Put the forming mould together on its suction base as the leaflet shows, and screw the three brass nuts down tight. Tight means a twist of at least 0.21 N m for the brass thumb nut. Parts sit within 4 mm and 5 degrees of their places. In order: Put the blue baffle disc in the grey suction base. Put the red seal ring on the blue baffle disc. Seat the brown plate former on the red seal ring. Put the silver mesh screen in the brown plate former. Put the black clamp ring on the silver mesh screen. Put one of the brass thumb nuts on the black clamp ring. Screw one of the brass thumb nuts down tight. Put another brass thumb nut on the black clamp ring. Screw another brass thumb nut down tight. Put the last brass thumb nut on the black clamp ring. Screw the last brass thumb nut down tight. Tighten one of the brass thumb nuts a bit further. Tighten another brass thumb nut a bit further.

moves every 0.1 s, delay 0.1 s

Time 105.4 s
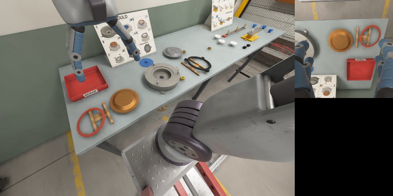C555 R473541305500600500417500445126t518426647i518574647m482574647r482426647e554469257

hold
R502504508500501500500t500504500i500496500m500496500r500504500
R504510520500503500500t500507500i500493500m500493500r500507500
R506516533500504500500t500510500i500490500m500490500r500510500
R508520542500506500500t500510500i500490500m500490500r500510500
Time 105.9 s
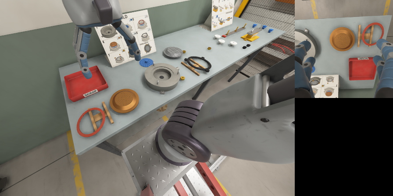C555 R475544311500600500415500447120t518431647i518568647m482568647r482432647e552468257

R509522547501507500500t500509500i500489500m500489500r500510500
R509523549501506500500t500507500i500489500m500489500r500511500
R509523549501506500500t500505500i500489500m500489500r500511500
R509523549501507500500t500505500i500489500m500489500r500511500
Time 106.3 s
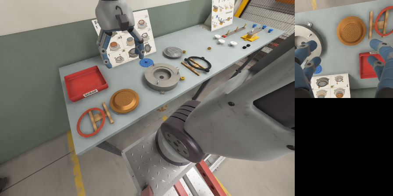C555 R478553332500600499411500455096t518443647i518555647m482555647r482444647e539466261

R509523549501507499500t500506500i500489500m500489500r500511500
R509524549501507499500t500507500i500489500m500489500r500511500
R509523549501506500500t500508500i500489500m500489500r500511500
R509523549501506500500t500509500i500489500m500489500r500511500
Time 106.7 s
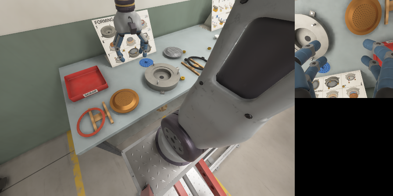C555 R482564353500600499406500465076t518450647i518542647m482542647r482457647e528465275

R509523550502507500500t500509500i500488500m500488500r500512500
R509523550502507500500t500509500i500495500m500495500r500506500
R509523549501506500500t500509500i500495500m500495500r500505500
R509523549501506500500t500510500i500496500m500496500r500504500
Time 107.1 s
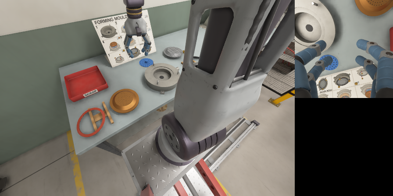C555 R486574374500600499403500474055t518461647i518532647m482532647r482468647e520468294

R509523549501507500500t500503499i500498499m500498499r500502499
R509523549501507500500t500508498i500487497m500487497r500514497
R509523549501507499500t500502500i500499500m500499500r500501500
R509523549501506499500t500504500
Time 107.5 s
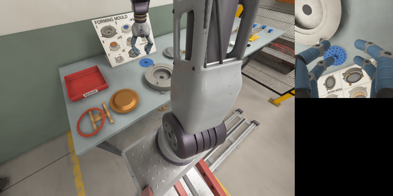C555 R490584395500600499401500484039t518469646i518525646m482525646r482476646e516474314

R509524548501506500500t500506499i500495499m500495499r500505499
R509524548501507500500t500502500i500502500m500502500r500498500
R508527546501507500500r500498500
R508532542501506500500
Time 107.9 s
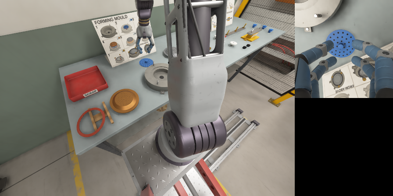C555 R494594416500600499400500493034t518474646i518524646m482524646r482476646e514485333

R506531531501505500500
R503527518501504500500
R501518507501503500500
R500508502
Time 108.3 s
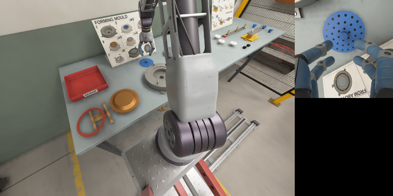C555 R496607428500600500400500501038t518473646i518527646m482527646r482472646e514497346

hold
hold
R500501500
R500508499t500503500i500497500m500497500r500503500
R500516498i500495499m500495499r500505499
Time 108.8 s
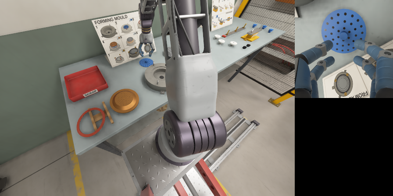C555 R496608428500600500400500501038t518473646i518527646m482527646r482472646e514498347

R499520498t500510497i500485496m500485496r500516496
R499520499t500501500i500499500m500499500r500501500
R500517500t500505499i500494499m500494499r500506499
R501512501t500497502i500506502m500506502r500494502
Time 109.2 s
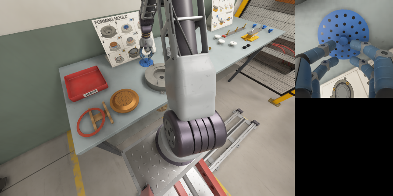C555 R496616427500600500400500501022t518479645i518518644m482518644r482482644e513501350

R500507500t500498501
hold
R500500500
hold
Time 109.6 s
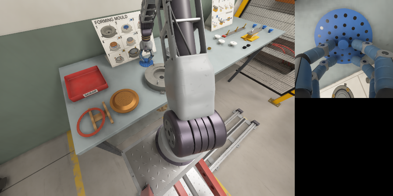C555 R496619427500600500400500501030t518477646i518523646m482523646r482477646e513502351

Rt500501500i500499500m500499500r500501500
Rt500505500i500496500m500496500r500505500
Rt500508500i500492500m500492500r500508500
Rt500504500
Rt500504498i500494498m500494498r500506498
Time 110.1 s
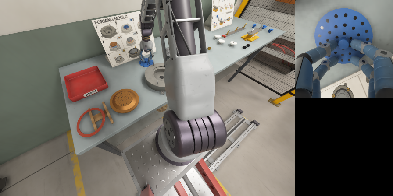C555 R496619428500600500400500501021t518482646i518519646m482519646r482482646e513502351

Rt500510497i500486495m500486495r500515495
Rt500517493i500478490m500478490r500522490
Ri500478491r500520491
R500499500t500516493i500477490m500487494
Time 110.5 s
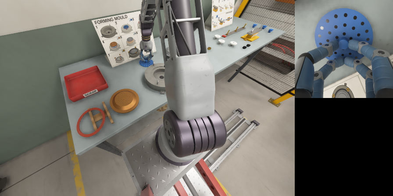C555 R496619428500600500400500501013t518485646i518515645m482506642r482495642e513502351

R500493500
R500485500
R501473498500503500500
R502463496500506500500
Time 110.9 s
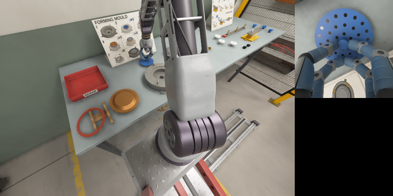C555 R496615427500600500400500502009t518487645i518512644m482506642r482495642e513501350

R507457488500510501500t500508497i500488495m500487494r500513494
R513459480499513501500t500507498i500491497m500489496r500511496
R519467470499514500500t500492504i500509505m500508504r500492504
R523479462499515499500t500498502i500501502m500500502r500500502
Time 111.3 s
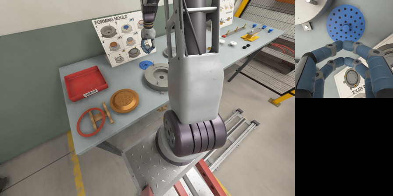C555 R500597421500600500402499518000t518493643i518505642m482506643r482495643e516491340

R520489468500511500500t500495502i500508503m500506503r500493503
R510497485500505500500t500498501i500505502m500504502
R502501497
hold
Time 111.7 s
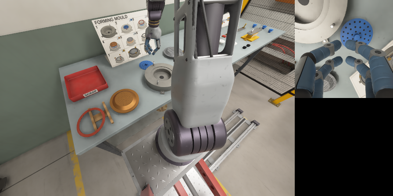C555 R507593411500600501405500531007t518488646i518511646m482511646r482489646e520482329

R500500500500500500500t500498500i500502500m500502500r500498500
R496507504t500495500i500505500m500505500r500495500
R490516509t500492500i500508500m500509500r500491500
R485526514t500490500i500510500m500510500r500490500
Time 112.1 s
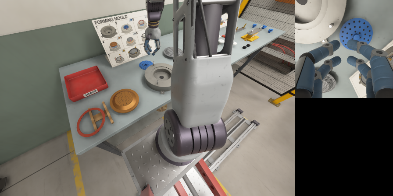C555 R506595412500600500405500531014t518485646i518515646m482515646r482485646e520483330

R482530517
R483527516
R488519511500500500500
R494510506
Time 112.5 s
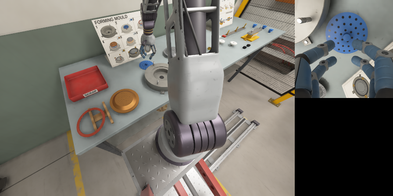C555 R499607418500600500405500531031t518476646i518523646m482523646r482477646e516491340

R498504502
hold
hold
R500508500
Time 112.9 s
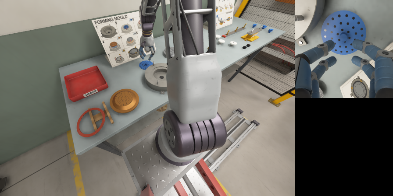C555 R498609419500600500405500531031t518476646i518524646m482524646r482476646e514493342

R500516501
R500521501
R500519500500500501500
R500517500
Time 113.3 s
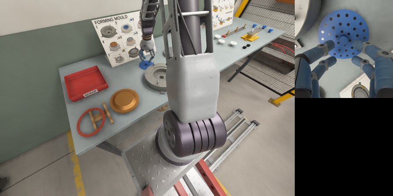C555 R498615419500600500405500531031t518476646i518524646m482524646r482476646e514495344

R500512500
R500507500
hold
hold
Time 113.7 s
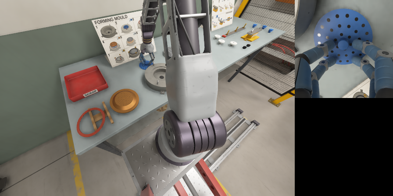C555 R498620419499600500405499531031t518476646i518524646m482524646r482476646e514497347

hold
Rt500503500i500497500m500497500r500503500
Rt500506500i500493500m500494500r500506500
Rt500509500i500490500m500491500r500509500
Rt500501500i500498500m500498500r500502500
Rt500507498i500490497m500490497r500510497
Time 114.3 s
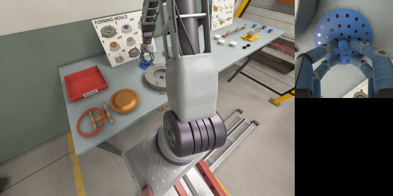C555 R498620419499600500405499531018t518483646i518517647m482517646r482483646e514497347

Rt500499500i500501500m500499500r500501500
Rt500499501m500497501r500503501
Rt500503499i500494498m500497499r500503499
Rt500511496i500483494m500486494r500514494
Rt500518493i500474489m500478489r500522489
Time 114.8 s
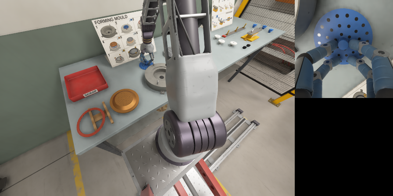C555 R498620419499600500405499531018t518482646i518517646m482514646r482486646e514497347

R500497500t500517493i500477489
R500491500t500517493r500514494
R500481500i500477490
R500470500
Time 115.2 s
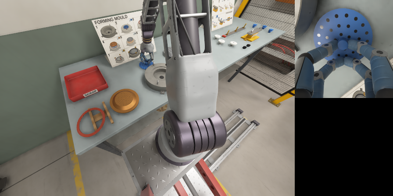C555 R498618419499600500405499531013t518484646i518514646m482505642r482495642e514497346

R502460497500502500500i500477489m500487494
R505455494500504500500
R511459485500508500500t500516494i500478490r500512494
R519469474499512500500
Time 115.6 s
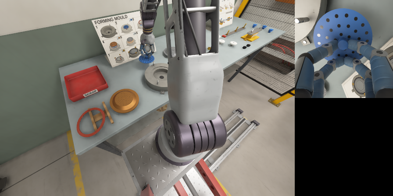C555 R499602418499600500406499533013t518484646i518514646m482506643r482495643e516490339

R526481465499514500500t500515494i500479490m500488494r500511494
R529491461499515500500t500514494i500480491m500489495r500510495
R530497459500515500500t500513495i500481492m500491496r500509496
R530500459500515499500i500482492r500508496
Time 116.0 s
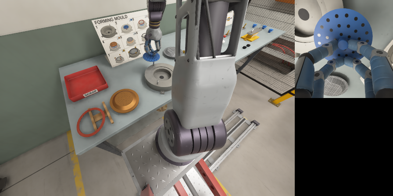C555 R509593404499600500414499552013t518484646i518514646m482506643r482495643e522479325

R529503459499515499500t500512495i500483493m500492497r500507497
R528508461499514500500i500484493
R524513468499511500500t500511495m500493497r500506497
R516520479i500485494
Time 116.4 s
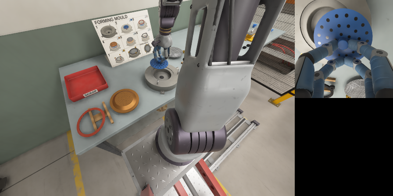C555 R522594387499600500428499569014t518484647i518514646m482506643r482494643e527473312

R508524489m500494497
R503524496
R500517500500500500500t500512495i500484493m500492496
R500508500i500483493r500508496
